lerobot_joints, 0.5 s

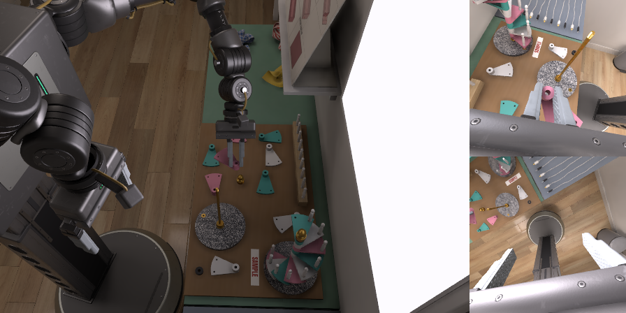R joints 155 14 -125 127 -40 41 -158, 369 -117 575, 0 0 -100, 0 -100 0, 110. L joints 80 61 -120 108 -17 6 57, 468 266 218, 20 -64 -74, -95 -30 0, 18. Torso joints 921. Base. Camera 651 -323 1140, -17 54 -82, 96 29 -1
{"right_j1.pos": 154.5, "right_j2.pos": 14.1, "right_j3.pos": -124.8, "right_j4.pos": 127.0, "right_j5.pos": -39.6, "right_j6.pos": 41.4, "right_j7.pos": -157.7, "right_grip.pos": 100, "left_j1.pos": 79.9, "left_j2.pos": 60.6, "left_j3.pos": -120.1, "left_j4.pos": 107.9, "left_j5.pos": -17.5, "left_j6.pos": 6.1, "left_j7.pos": 57.5, "left_grip.pos": 17, "t1.pos": 920.9, "forward.pos": 0.0, "left.pos": 0.0, "turn_left.pos": 0.0}

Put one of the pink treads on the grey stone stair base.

{"right_j1.pos": 154.5, "right_j2.pos": 14.1, "right_j3.pos": -124.8, "right_j4.pos": 127.0, "right_j5.pos": -39.6, "right_j6.pos": 41.4, "right_j7.pos": -157.7, "right_grip.pos": 100, "left_j1.pos": 88.4, "left_j2.pos": 51.5, "left_j3.pos": -116.2, "left_j4.pos": 115.7, "left_j5.pos": -27.7, "left_j6.pos": 7.1, "left_j7.pos": 62.3, "left_grip.pos": 0, "t1.pos": 920.8, "forward.pos": -0.2, "left.pos": 0.0, "turn_left.pos": 0.0}
